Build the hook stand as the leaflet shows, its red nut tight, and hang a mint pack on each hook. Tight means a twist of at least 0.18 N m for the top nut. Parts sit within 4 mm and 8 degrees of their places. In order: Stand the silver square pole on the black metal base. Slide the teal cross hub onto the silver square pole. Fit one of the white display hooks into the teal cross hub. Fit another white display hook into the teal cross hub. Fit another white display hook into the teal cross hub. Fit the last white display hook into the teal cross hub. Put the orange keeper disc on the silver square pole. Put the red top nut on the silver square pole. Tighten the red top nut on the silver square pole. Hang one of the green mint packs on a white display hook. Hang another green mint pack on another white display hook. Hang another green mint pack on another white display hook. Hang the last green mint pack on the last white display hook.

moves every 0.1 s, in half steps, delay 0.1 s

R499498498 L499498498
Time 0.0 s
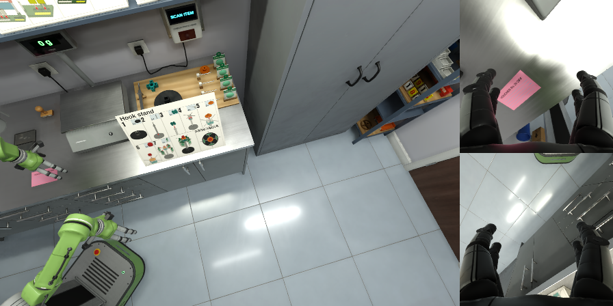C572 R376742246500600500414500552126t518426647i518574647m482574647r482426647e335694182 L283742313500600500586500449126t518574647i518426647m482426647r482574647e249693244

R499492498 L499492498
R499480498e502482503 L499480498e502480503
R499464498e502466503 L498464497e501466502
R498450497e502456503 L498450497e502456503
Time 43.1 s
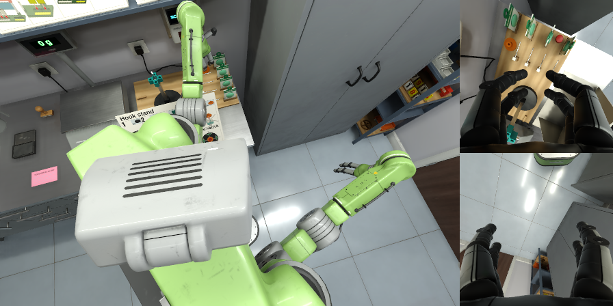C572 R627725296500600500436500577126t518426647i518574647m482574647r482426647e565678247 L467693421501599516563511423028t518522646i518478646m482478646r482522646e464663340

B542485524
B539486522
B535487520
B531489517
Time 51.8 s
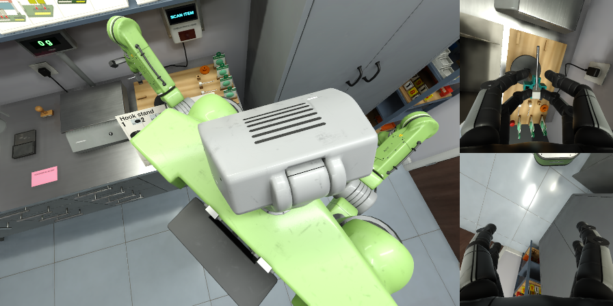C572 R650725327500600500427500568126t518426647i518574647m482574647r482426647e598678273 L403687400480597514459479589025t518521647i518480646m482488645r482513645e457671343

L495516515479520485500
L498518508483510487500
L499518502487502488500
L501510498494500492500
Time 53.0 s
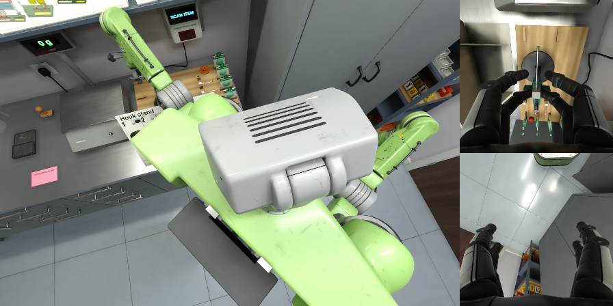C572 R650725327500600500427500568126t518426647i518574647m482574647r482426647e598678273 L401695404496600496472503596025t518521647i518480646m482488645r482513645e451659351

L501522496e502514499
L501512496
hold
hold
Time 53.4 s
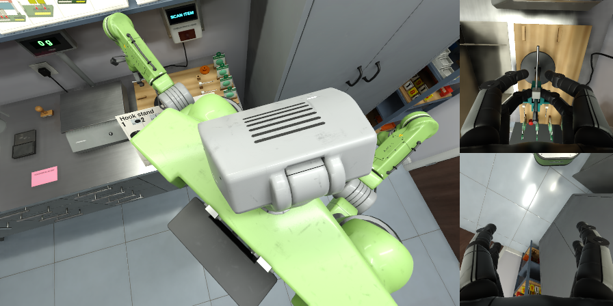C572 R650725327500600500427500568126t518426647i518574647m482574647r482426647e598678273 L401700404496600496472503596025t518521647i518480646m482488645r482513645e452662351

hold
hold
Lm500507497r500493497
Lm500501500r500499500
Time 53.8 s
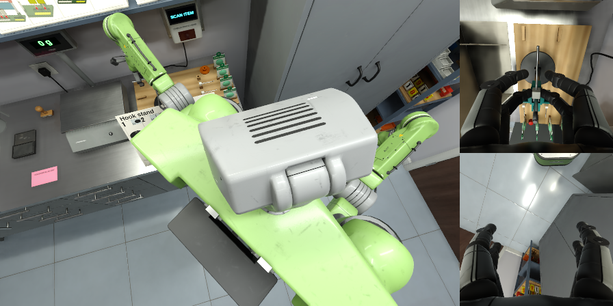C572 R650725327500600500427500568126t518426647i518574647m482574647r482426647e598678273 L402700404496600496472503596025t518521647i518480646m482488645r482513645e451662351

Lt500501500i500499500m500499500r500501500
Lt500502500i500498500m500498500r500501500
Lt500503500i500497500m500498500r500502500
Lt500504500i500496500m500497500r500503500
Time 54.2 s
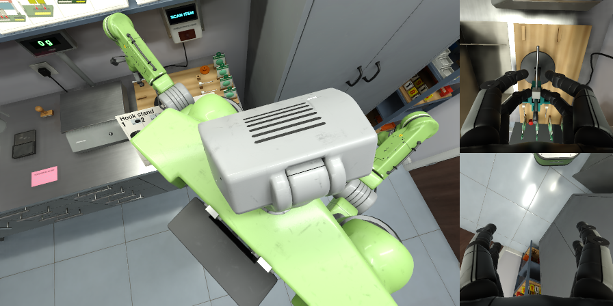C572 R650725327500600500427500568126t518426647i518574647m482574647r482426647e598678273 L402700404496600496472503596026t518521647i518479646m482486645r482515645e451662351

Lt500502500i500498500r500503500
Li500499500
Li500501500m500495501r500505501
Lm500494501r500505501
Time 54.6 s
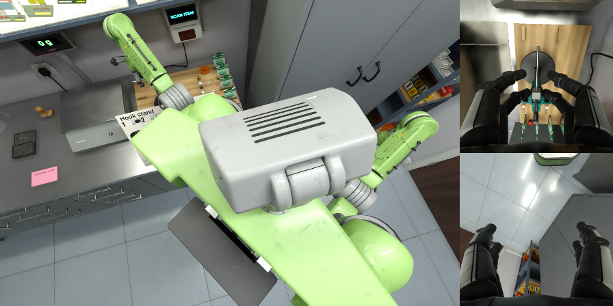C572 R650725327500600500427500568126t518426647i518574647m482574647r482426647e598678273 L402700404496600496472503596033t518525647i518476646m482484645r482517645e452662351

Lm500494501r500505501
Li500499500e499494502
Lr500502501
Li500499500m500498500
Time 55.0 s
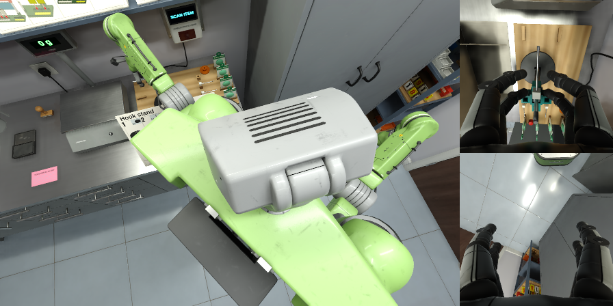C572 R650725327500600500427500568126t518426647i518574647m482574647r482426647e598678273 L402700404496600496472503596032t518525647i518477646m482478646r482522646e452662350

Lr500501500
hold
hold
L499480496502500501500t500499500r500499500
L499462496503500503500t500493498i500508498m500508498r500491498
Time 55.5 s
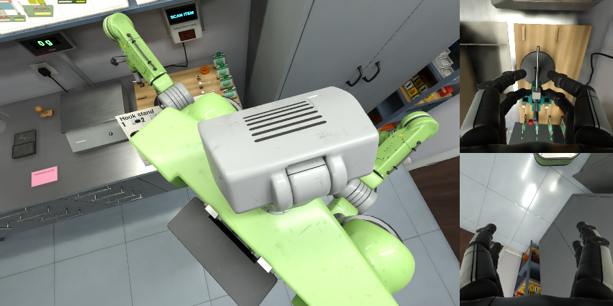C572 R650725327500600500427500568126t518426647i518574647m482574647r482426647e598678273 L402700404496600496472503596033t518525647i518476646m482476646r482523646e452661350

L498452491508500507500t500498500i500502500m500501500r500498500
L498450485512496510500t500496499i500506499m500505499r500494499
Re499502502 L503460476516482511500t500490497i500514496m500514496r500486496e520496468
L511474470519470508500t500499500i500501500m500501500r500498500e528508462
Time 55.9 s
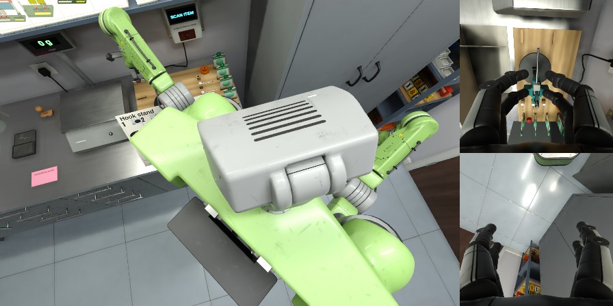C572 R650725327500600500427500568126t518426647i518574647m482574647r482426647e598678273 L401691403491600502471496596025t518521646i518480646m482479646r482519646e453658348

L518482468519462506500t500503502i500496502m500497502r500505502
L520486468517460505500t500506502m500492503r500510503
Re501496502 L518486468517462505500e528530469
L517488472517464505500
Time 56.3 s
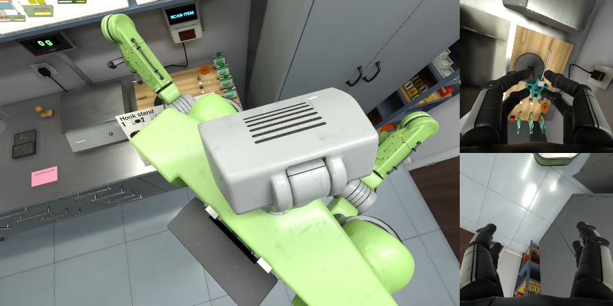C572 R650725327500600500427500568126t518426647i518574647m482574647r482426647e598678273 L404686397483598513448480583023t518520647i518481646m482481646r482518646e460662339

L513492477511472503500
L509492484508480502500
L505496491504490501500
hold
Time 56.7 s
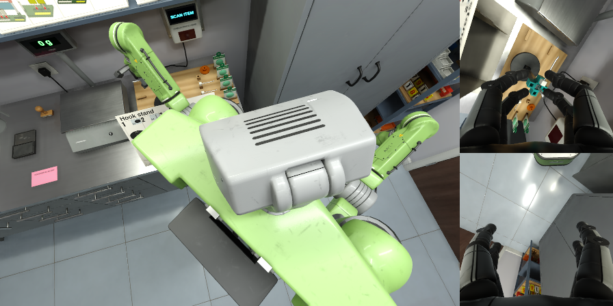C572 R650725327500600500427500568126t518426647i518574647m482574647r482426647e598678273 L407684393477596518433471569025t518521646i518479647m482479646r482521647e464667334

L499500496
hold
B501499500
B507495501
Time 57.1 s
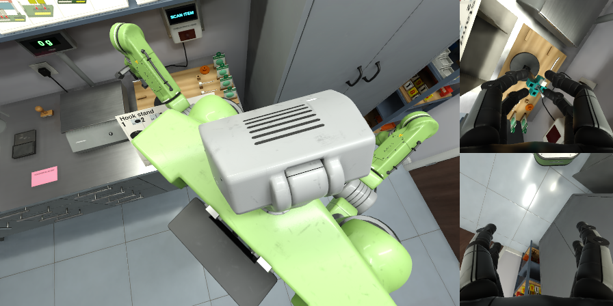C572 R650725327500600500427500568126t518426647i518574647m482574647r482426647e598678273 L407684392476595518431470566025t518521646i518479647m482479646r482521647e465668334

B518488502
B530480503
B539474504
B544470505
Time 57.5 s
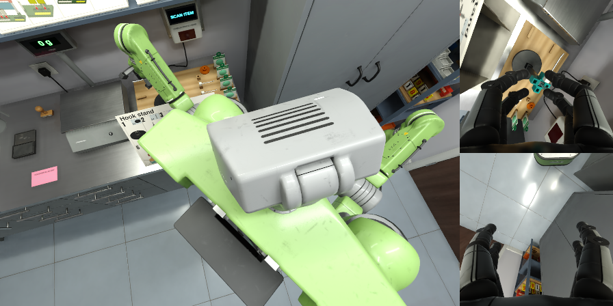C572 R656724329501600500426500568126t518426647i518574647m482574647r482426647e606678275 L412685393477596518431471566025t518521646i518479647m482479646r482521647e473668335

B546468505
B543470505
B537475505
B527482503
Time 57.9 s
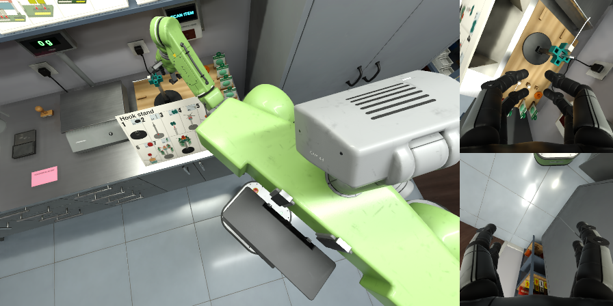C572 R682726338499600500425500567126t518426647i518574647m482574647r482426647e629678282 L438684398475595517430470565025t518521646i518479647m482479646r482521647e495668340

B515490502
B507497501
B510499504
B520498508
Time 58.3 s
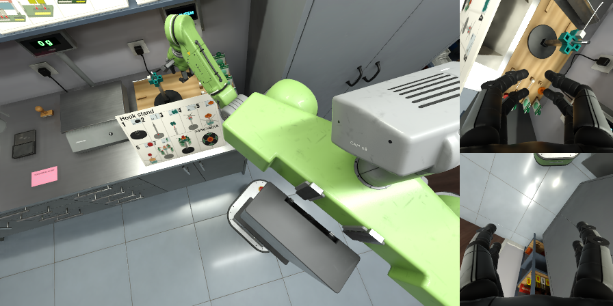C572 R690726341499600500425500566126t518426647i518574647m482574647r482426647e638678285 L445684399475595517430470565025t518521646i518479647m482479646r482521647e503668342

L508500507 B531496513
B540495516
B546494518
B548495519
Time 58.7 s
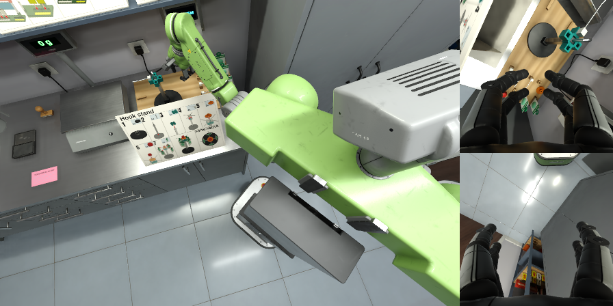C572 R694724353500600500422500563126t518426647i518574647m482574647r482426647e647678297 L447684402475595517427470562025t518521646i518479647m482479646r482521647e510668349

B546495518
B540496516
B532497513
B522498510
